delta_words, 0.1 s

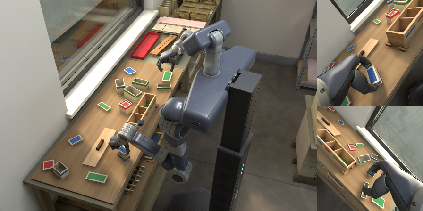R 30 1086 1624, 0 100 0, -100 0 10, 43, tips 15 17 125, 23 76 125, 7 76 125, -10 41 66, -22 39 60. L -201 1242 1134, 13 99 3, 73 -7 -68, 55, tips 15 -12 124, 24 -82 125, 7 -82 125, -10 -43 55, -22 -42 51. Base. Camera 2117, -1 64 77, 100 2 0

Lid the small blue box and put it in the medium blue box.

R near 1 close 1t500501500i500500500m500500500r500500500l500500499 L down 7 near 1 tipaway 0 close 15t501478497i499511499m500511498r500500500l500500500 B500500500
